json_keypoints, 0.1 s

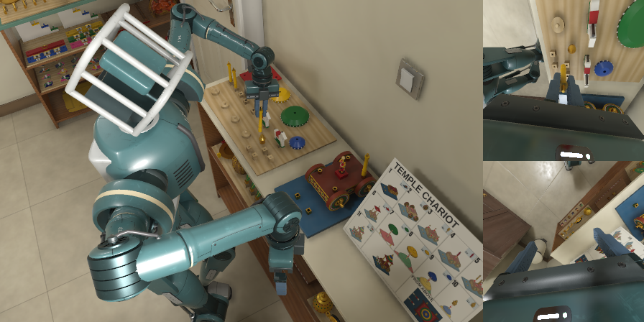R 392 -277 345, 0 0 -100, 0 100 0, 110. L 275 389 171, -7 -20 -98, 96 26 -13, 14. Base. Camera 432 -731 1238, -14 64 -76, 99 11 -9
{"right": {"points": [392.1, -276.6, 465.1, 392.1, -341.6, 345.1, 392.1, -211.6, 345.1]}, "left": {"points": [284.1, 413.0, 287.9, 291.4, 393.8, 168.5, 259.0, 384.9, 172.8]}, "base": [0.0, 0.0, 0.000]}

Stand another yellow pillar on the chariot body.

{"right": {"points": [392.3, -276.8, 464.9, 392.2, -341.7, 344.9, 392.2, -211.7, 345.0]}, "left": {"points": [320.0, 360.8, 295.8, 323.7, 339.4, 177.0, 296.1, 335.8, 180.0]}, "base": [0.1, 0.0, 0.000]}
